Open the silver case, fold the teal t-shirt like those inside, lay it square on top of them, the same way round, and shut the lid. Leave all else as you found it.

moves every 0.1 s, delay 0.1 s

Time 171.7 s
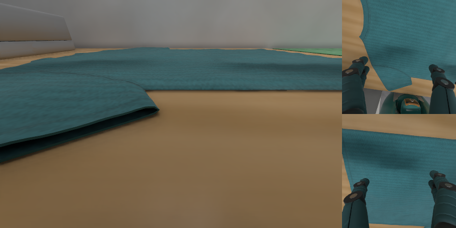C532 R543484309500600499401500485126t500425646i512574647m488574647e614439294 L468471317500600499599500515126t500575645i512426647m488426647e402425284 E492532

hold
R500498500 L500498500
R500493500e499500503 L500493500e500502504
R500487500e499498504 L500487499e500501505
R500483500e499493503 L500482500e501496504
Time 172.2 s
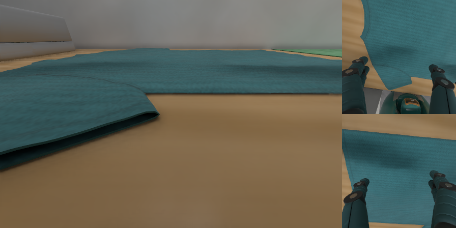C532 R543483309500600500401500485126t500425646i512574647m488574647e614441294 L468470317500600499599500515126t500575645i512426647m488426647e402428284 E492532

R500478499501500500500e498490503 L500477499e502492503
R500473499e497486502 L500473499501500500500e503487502
R500476500e498485501 L500476500e502485500
R500479500e498484500 L500479500e502484500
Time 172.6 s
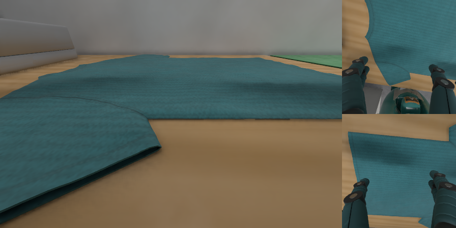C532 R543481308500600501401500485126t500425646i512574647m488574647e613443294 L468468316500600500599500515126t500575645i512426647m488426647e403430284 E492532

R500479500e499483499 L500479500e502483499
R500478500e499481498 L500478500e502481498
R500478499e499480498 L500477499501500500500e502480497
R500477499501500500500e499479497 L500476499e502478496
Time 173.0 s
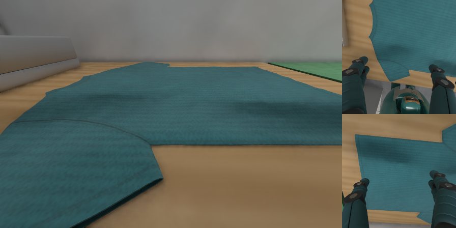C532 R543482306500600501401500485126t500425646i512574647m488574647e613447292 L468469314500600501599500515126t500575645i512426647m488426647e404434282 E492532

R500475500e499478496 L500476499e503477495
R500476500e499478495 L500476500e503477494
R500477500e499479495 L500477500e504478494
R500481499e499482494 L500481499e504481494
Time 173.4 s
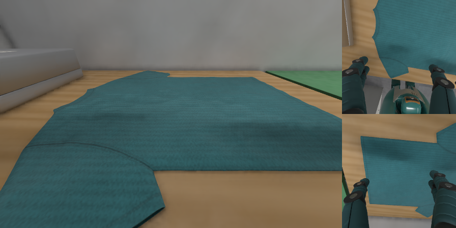C532 R543482305500600501401500485126t500425646i512574647m488574647e613448289 L468469313500600501599500515126t500575645i512426647m488426647e406435278 E492532

R500481499e499481493 L500481499501500501500e504480492
R500478500501500500500e499478491 L500478500e505476489
R500479500e498479490 L500479500500500500500e506477488
R500482500e497482490 L499483500e507480487
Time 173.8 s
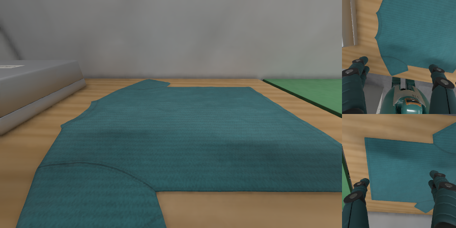C532 R543486304500600502401500485126t500425646i512574647m488574647e612451285 L469473311499600502599501515126t500575645i512426647m488426647e408437273 E492532

R500487501499500500500e496486489 L499488501499500500500e508483486
R500494501498500500500e496492491 L500495502498500500500e509490489
R500501502498500500500e496501497 L500502503498500500500e506499496
R500505502e498506501 L500506503
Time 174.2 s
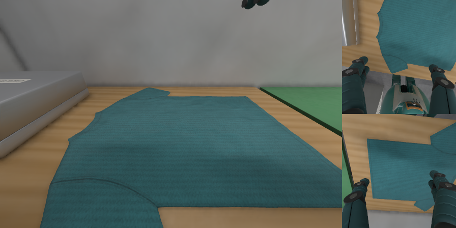C532 R543494304500600499401499485126t500425646i512574647m488574647e610458281 L468481312499600499599501515126t500575645i512426647m488426647e412443268 E492532

hold
R500496500501500500500
L500496498
hold
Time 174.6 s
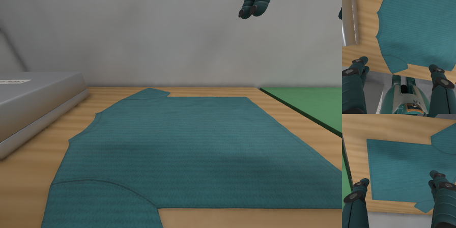C532 R543493304500600499401500485126t500425646i512574647m488574647e610459281 L468481312499600499599501515126t500575645i512426647m488426647e412443269 E492532

E511501
E536502
E570504
E603506
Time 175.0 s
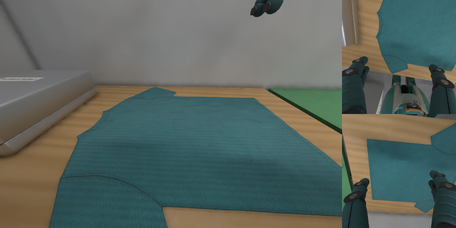C533 R556493295500600499400500503126t500425646i512574647m488574647e618459261 L483481316499600500600501497126t500575645i512426647m488426647e420443283 E502532

E626508
E635508
E628508
E606506
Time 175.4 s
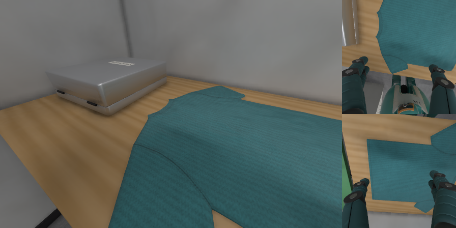C535 R583492256499600500416500555126t500425646i512574647m488574647e617458195 L532480312499600500584501445126t500575645i512426647m488426647e461442318 E534534

E572504
hold
hold
hold
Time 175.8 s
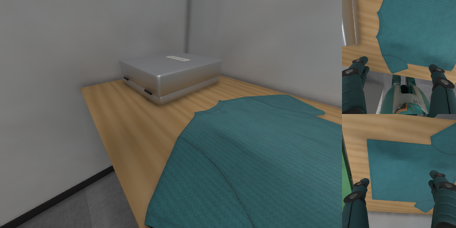C535 R586492241499600500428500569126t500425646i512574647m488574647e609458174 L547479305499600500572501431126t500575645i512426647m488426647e477442324 E545535

hold
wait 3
E492500
E474500
E446500
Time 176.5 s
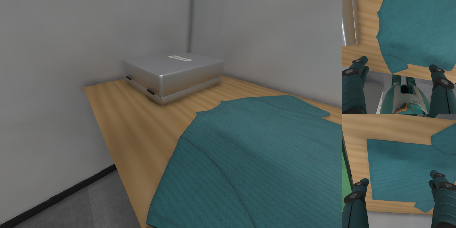C535 R586492243499600500426500567126t500425646i512574647m488574647e610458177 L545479306499600500574501433126t500575645i512426647m488426647e475442323 E543535

E415500
E386500
E362500
E346500
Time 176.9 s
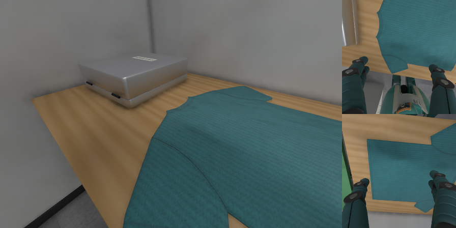C535 R576492272499600500407500538126t500425646i512574647m488574647e621457218 L515479317499600500593501462126t500575645i512426647m488426647e444442308 E523535

E338500
E339500
E348500
E365500
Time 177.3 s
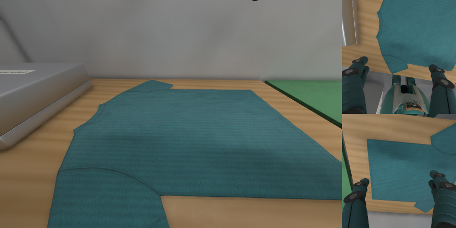C535 R532492310500600500404500471126t500425646i512574647m488574647e601457297 L456479306499600499596501529126t500575645i512426647m488426647e407442255 E484535

E388500
E419500
E452500
hold
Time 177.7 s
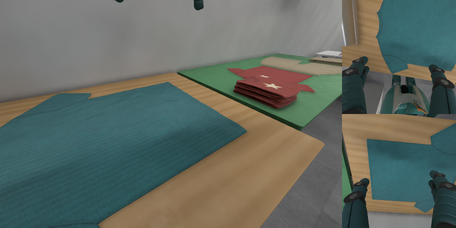C535 R492492315500600499428500431126t500425646i512574647m488574647e560457335 L426479278500600499572501569126t500575645i512426647m488426647e405442210 E457535

hold
hold
hold
hold
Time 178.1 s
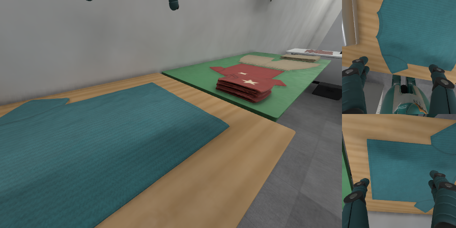C535 R488492315500600499431500427126t500425646i512574647m488574647e554457338 L424479274500600499569501573126t500575645i512426647m488426647e406442205 E454535

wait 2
B501502499
B502507498
B504512496
L498500499500500499500 B505517495
B506521493
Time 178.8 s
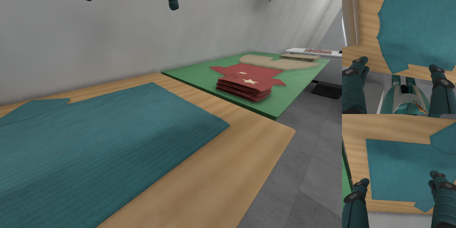C535 R488492315500600499431499427126t500425646i512574647m488574647e554457337 L424479274500600499569501573126t500575645i512426647m488426647e405442205 E454535

B508525492
B509529491
B510532490
B511534489
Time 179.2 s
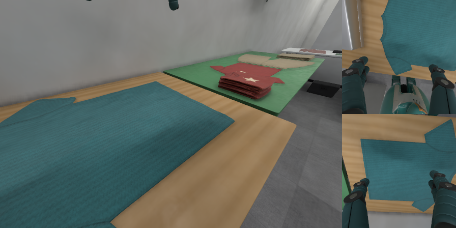C535 R488492315500600499431499427126t500425646i512574647m488574647e553457337 L424479275500600499569501573126t500575645i512426647m488426647e404442205 E454535

B511536489
B511537488
B512537488
B512537488
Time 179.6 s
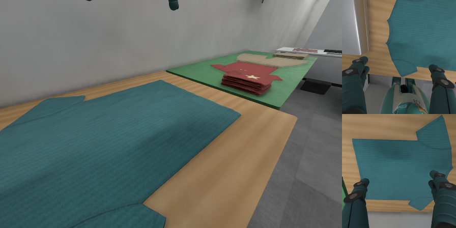C535 R488492315500600500431500427126t500425646i512574647m488574647e554458338 L424479274500600499569500573126t500575645i512426647m488426647e406442205 E454535

B512537488
B511535489
B510533490
R501500500 L501500500 B509530491
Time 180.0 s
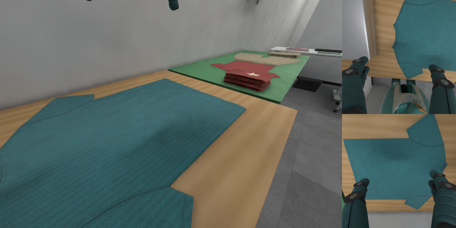C535 R488492315500600500431500427126t500425646i512574647m488574647e555457338 L424479275500600499569500573126t500575645i512426647m488426647e407442205 E454535

B508527491
B507523492
B506519494
B505514496
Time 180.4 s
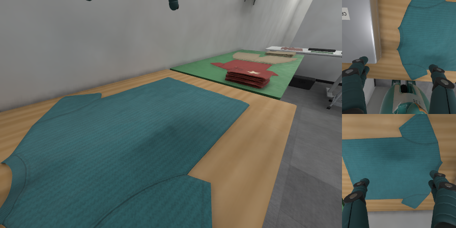C535 R488492315500600500431500427126t500425646i512574647m488574647e555457338 L424479274500600499569500573126t500575645i512426647m488426647e407442205 E454535

B503509497
B501504498
hold
hold
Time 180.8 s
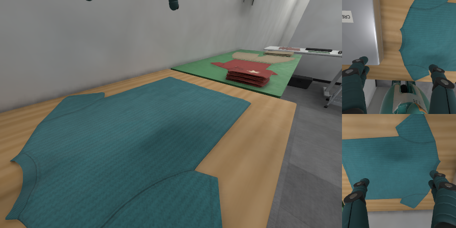C535 R488492315500600500431500427126t500425646i512574647m488574647e555457338 L424479274500600499569500573126t500575645i512426647m488426647e407442205 E454535

hold
hold
hold
E509500
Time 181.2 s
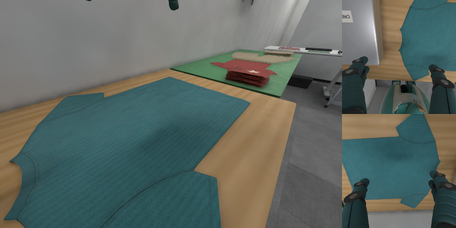C535 R488492315500600499431500427126t500425646i512574647m488574647e555457338 L424479274500600499569500573126t500575645i512426647m488426647e406442205 E454535

E530499
E559499
E591498
E619497
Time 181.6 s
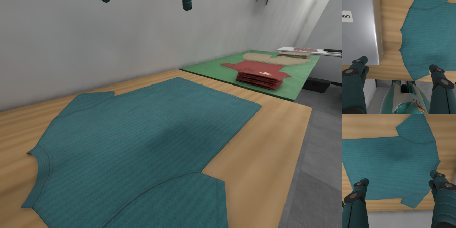C535 R500492315500600500422500438126t500425646i512574647m488574647e570458329 L432479285500600499578500562126t500575645i512426647m488426647e404442219 E463535

E641497
E655496
E660496
E656496
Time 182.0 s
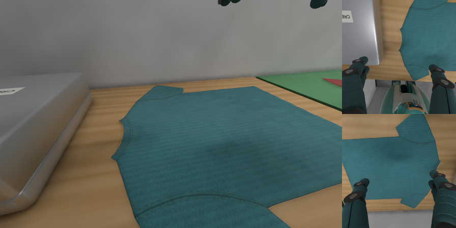C534 R549492300500600500400500493126t500425646i512574647m488574647e614458272 L475480314500600499600500507126t500575645i512426647m488426647e415442275 E497534

E643497
E621498
E593498
E559499
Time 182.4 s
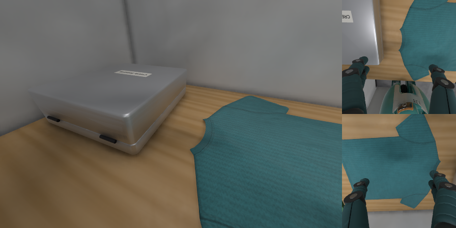C534 R581492260499600500414500551126t500425646i512574647m488574647e619458200 L528480314499600499586500449126t500575645i512426647m488426647e456443316 E531533

hold
hold
hold
hold
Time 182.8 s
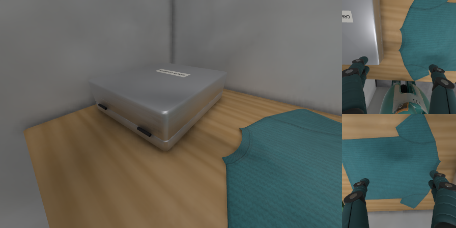C533 R585492248499600500422500563126t500425646i512574647m488574647e613458183 L540480309499600500578500437126t500575645i512426647m488426647e470443321 E540533

hold
hold
L500501508502500499500e495495500
L500502517503500497500e491492501
L500503524504500496500e489495502
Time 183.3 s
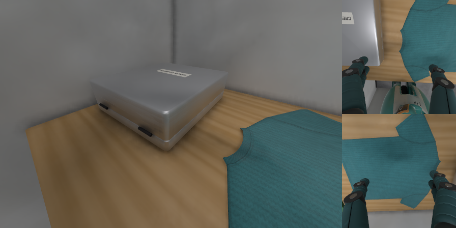C533 R585492248499600500422500563126t500425646i512574647m488574647e613458183 L540480312501600502578500437126t500575645i512426647m488426647e468441321 E540533

L501504526504500496500
L501504529505500496500
L501506531506500496500
L501507533506500495500
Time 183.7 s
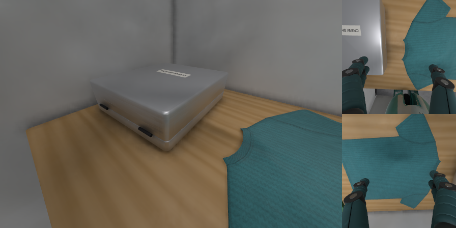C533 R585493248499600500422500563126t500425646i512574647m488574647e613458183 L541483324507599509578500437126t500575645i512426647m488426647e464442323 E540533

L500506536506500495500
L500506538507500495500
L501507539507500494500
L501507539507500494500
